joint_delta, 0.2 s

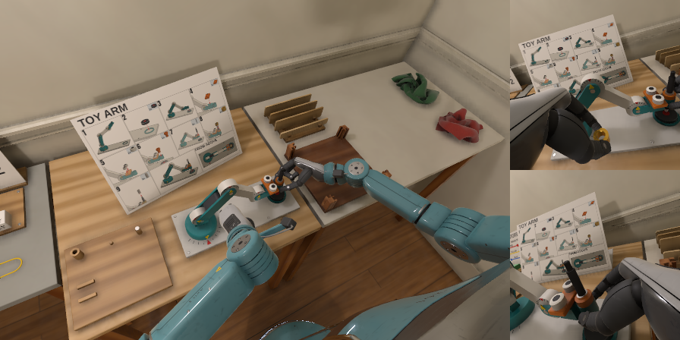R joints 22 18 -23 68 88 -36 -4, 532 -95 73, 0 87 -49, 100 -1 0, 11, tips 15 27 124, 15 63 125, 7 45 63. L joints 37 35 -67 120 6 -76 100, 434 75 136, 13 -40 -91, -95 -31 0, 9, tips 15 -30 125, 16 -62 126, 6 -45 63. Torso joints 381. Base. Camera 181 235 771, 49 -33 -81, -47 -88 7

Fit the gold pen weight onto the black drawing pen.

R500499500497501500497489t501513497i502488496m500500500 L547428490478532469460491t501486496i502514496m500500500 B500500500
